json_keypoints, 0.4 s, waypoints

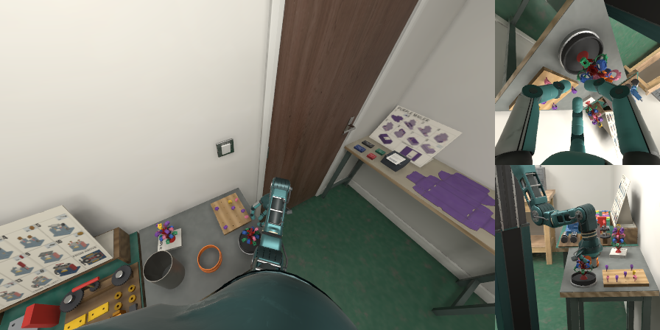R 455 101 128, -44 36 -82, -77 32 55, 26, tips 0 -21 152, 19 11 153, -19 11 152. Base. Head 20 47. Camera 105 27 880, 64 23 -73, 34 -94 0
{"arm": {"points": [508.0, 57.3, 226.2, 473.2, 93.7, 114.8, 437.5, 108.3, 140.4], "thumb": [0.0, -21.4, 152.4], "index": [18.6, 10.7, 153.0], "middle": [-18.7, 10.8, 152.1]}, "base": [0.0, 0.0, 0.000], "head": [0.348, 0.819]}

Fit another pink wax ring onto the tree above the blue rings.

{"arm": {"points": [504.1, 128.7, 213.4, 505.1, 150.3, 93.0, 459.2, 153.3, 102.3], "index": [18.4, 10.3, 153.0], "middle": [-18.9, 10.7, 152.1]}, "base": [0.2, 0.0, 0.000], "head": [0.350, 0.820]}
